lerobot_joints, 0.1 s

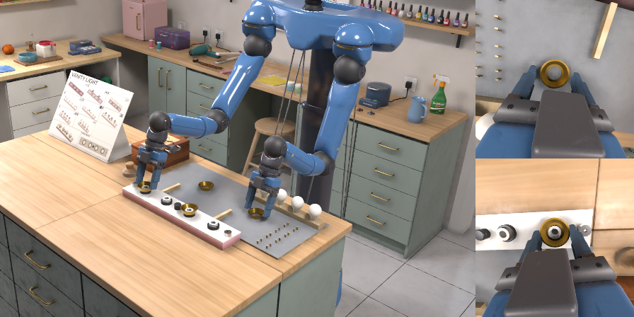R joints -4 40 73 1 -93 -3, 722 -169 64, 34 4 -94, 12 -99 0, 57. L joints -4 11 114 -2 -105 3, 540 191 34, 34 0 -94, -1 -100 -1, 71. Torso joints 658. Base. Camera 1858 1199 999, -69 -58 -43, -66 75 4
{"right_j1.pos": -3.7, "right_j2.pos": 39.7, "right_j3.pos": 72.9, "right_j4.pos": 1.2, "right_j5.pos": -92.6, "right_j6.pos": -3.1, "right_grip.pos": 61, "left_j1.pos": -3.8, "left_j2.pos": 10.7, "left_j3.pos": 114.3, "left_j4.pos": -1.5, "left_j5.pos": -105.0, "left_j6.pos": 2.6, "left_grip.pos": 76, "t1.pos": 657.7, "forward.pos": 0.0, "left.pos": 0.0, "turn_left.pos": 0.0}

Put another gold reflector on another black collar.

{"right_j1.pos": -3.7, "right_j2.pos": 39.7, "right_j3.pos": 72.5, "right_j4.pos": 1.1, "right_j5.pos": -92.5, "right_j6.pos": -3.1, "right_grip.pos": 54, "left_j1.pos": -3.9, "left_j2.pos": 10.4, "left_j3.pos": 114.0, "left_j4.pos": -1.6, "left_j5.pos": -104.5, "left_j6.pos": 2.7, "left_grip.pos": 76, "t1.pos": 657.6, "forward.pos": 0.0, "left.pos": 0.1, "turn_left.pos": 0.0}
